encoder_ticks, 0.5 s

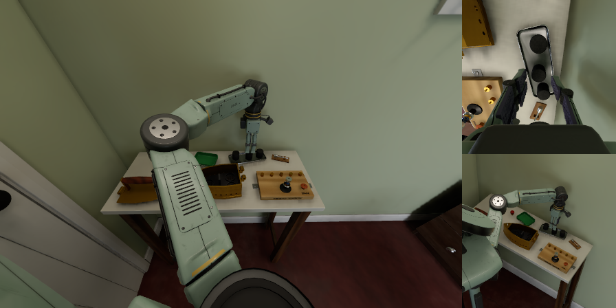R joints -57 108 92 80 -109 -91 -136, 785 157 83, -1 0 -100, 92 38 -1, 46. Torso joints 602. Base. Camera 234 31 520, 70 28 -66, 37 -93 0
1401,3281,3100,2961,813,1011,506,46,602,0,0,2048

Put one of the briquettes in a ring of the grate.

1397,3276,3102,2970,819,1019,504,46,602,0,0,2048
